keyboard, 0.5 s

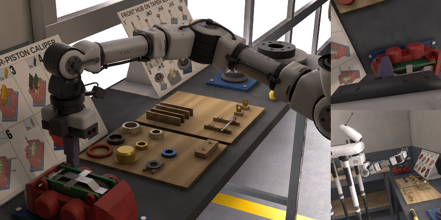R -199 558 1019, 1 100 -1, 88 -1 -48, 0. Base. Camera 1536, 0 40 92, 100 0 0

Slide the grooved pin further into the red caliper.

> a2 s3
